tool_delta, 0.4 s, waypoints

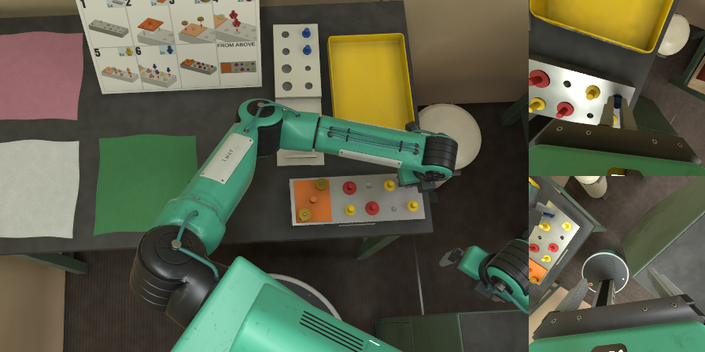R 413 1127 91, 0 100 0, 82 0 -57, 110. L 356 1300 332, 0 100 -1, 99 0 15, 12. Base. Camera 2221, 0 97 26, 100 0 0

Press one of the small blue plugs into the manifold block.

R500500500 L500499505500500500488 B500500500
